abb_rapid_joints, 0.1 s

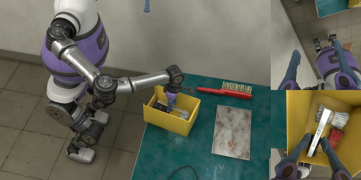R joints 74 34 -80 70 -103 86 -133, 596 -261 72, 0 0 -100, -21 -98 0, 32. L joints 118 31 -86 104 -62 101 -103, 395 111 382, 0 0 -100, 0 -100 0, 100. Torso joints 194. Camera 716 -1419 1423, -17 66 -73, 97 24 -1
T_ROB_R: MoveAbsJ [74.0,34.4,-80.0,70.4,-102.6,86.3,-132.6], vmax, fine, tool0;
T_ROB_R: g_MoveTo 32.0;
T_ROB_L: MoveAbsJ [117.8,30.7,-85.7,104.3,-61.8,101.2,-102.7], vmax, fine, tool0;
T_ROB_L: g_MoveTo 100.0;
Set_torso [193.9];

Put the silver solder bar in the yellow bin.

T_ROB_R: MoveAbsJ [76.4,36.9,-79.0,75.7,-101.2,89.7,-130.1], vmax, fine, tool0;
